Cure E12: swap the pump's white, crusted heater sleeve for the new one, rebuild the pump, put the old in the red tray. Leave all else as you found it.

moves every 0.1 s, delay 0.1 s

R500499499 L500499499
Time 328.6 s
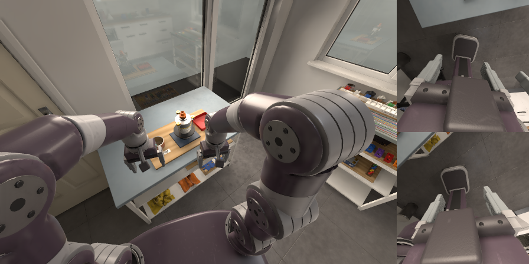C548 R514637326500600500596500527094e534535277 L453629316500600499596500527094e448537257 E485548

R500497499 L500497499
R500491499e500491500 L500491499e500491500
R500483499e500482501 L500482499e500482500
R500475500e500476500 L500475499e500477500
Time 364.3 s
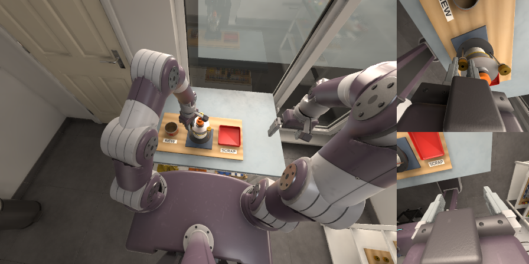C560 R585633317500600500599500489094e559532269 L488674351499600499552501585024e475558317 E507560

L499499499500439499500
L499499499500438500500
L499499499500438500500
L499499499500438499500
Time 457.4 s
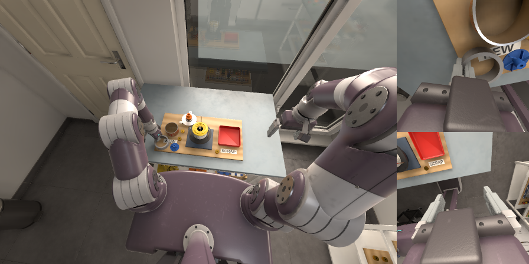C560 R585634317500600500599500489094e559535269 L433717354500600500580499440009e438592336 E507560

hold
L500499500
hold
hold
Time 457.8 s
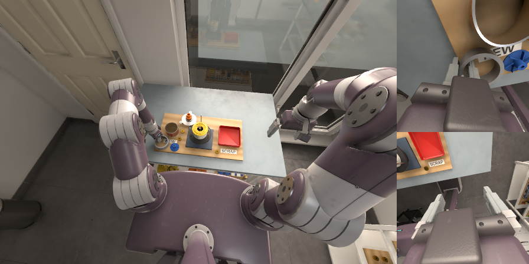C560 R585634317500600499599500489094e559535268 L434718353500600499580499440024e438593335 E507560

L500492499
L500478499
L503462499
L509449499500498500500
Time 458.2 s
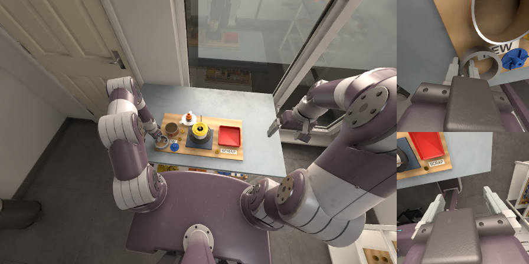C560 R585634317500600499599500489094e559535268 L434714353500600500580499440024e438589335 E507560

L519443500500496500540
L530444500500494500540
L539449501500492500540
L546455502500490499525
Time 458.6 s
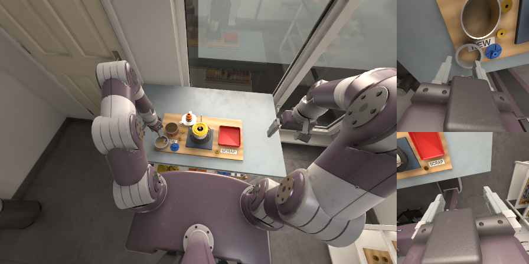C560 R585634317500600499599500489094e559535268 L441692354500600501583500444063e445570328 E507560

L552461502499489499500
L555465501499488499500
L558470501499487499500
L560475501500487499500
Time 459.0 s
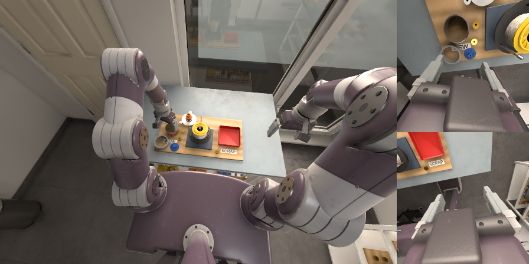C560 R585634317500600499599500489094e558535268 L460676355499600500590501457088e459557321 E507560

L562481502500487499500
L564487502500486498500
L561497502499487498500
L554509501499488498500
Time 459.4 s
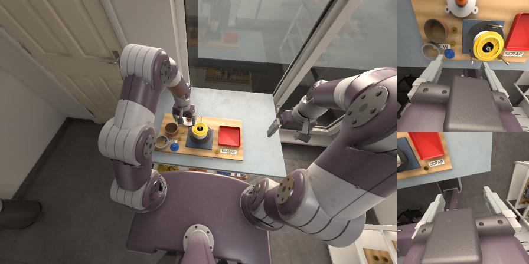C560 R585634317500600500599500489094e558535269 L485668356499600501597501476088e473554316 E507560

L539519501500491499500
L520525500
L506521499
L500511498
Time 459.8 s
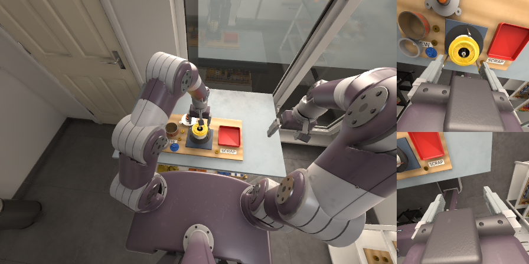C560 R584634317500600500599500489094e558535268 L501674357499600500599501488088e483561319 E507560

hold
hold
hold
L500510500
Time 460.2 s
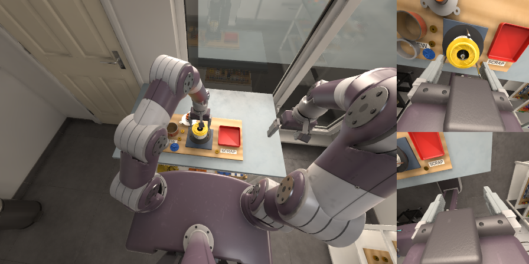C560 R585634317500600500599500489094e558535268 L502677357500600500599500488088e484563320 E507560

L499520500
L499524500
L499520499
L499511499
